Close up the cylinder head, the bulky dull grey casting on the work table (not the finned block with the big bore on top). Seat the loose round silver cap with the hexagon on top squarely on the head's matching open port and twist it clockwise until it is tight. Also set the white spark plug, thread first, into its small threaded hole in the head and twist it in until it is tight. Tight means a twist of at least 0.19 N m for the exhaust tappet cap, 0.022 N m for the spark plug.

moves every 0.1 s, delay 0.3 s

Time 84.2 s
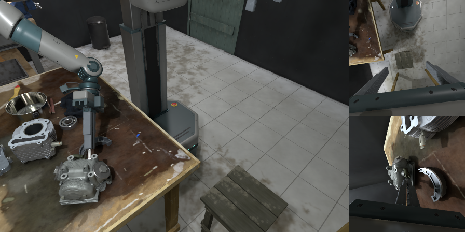C542 R431643366507561421532574559004e365543421 L562549420500600500576500565128e597495497

R500498501504540447500
R500498500504540447500
R500498500504540447500
R500498500504538450500
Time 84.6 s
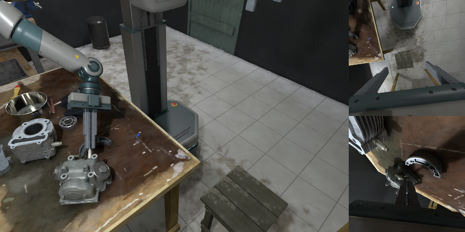C542 R431643366507561421591529530004e365543421 L562549420500600500576500565128e597495497

R499498500503527465500
R499498500501514482500
hold
hold
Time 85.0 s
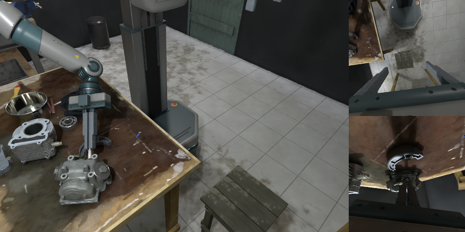C542 R431643366507561421594468484004e365543421 L562549420500600500576500565128e597495497

hold
R499498501499500501510
R499498501499497505508
R500498501498485520500
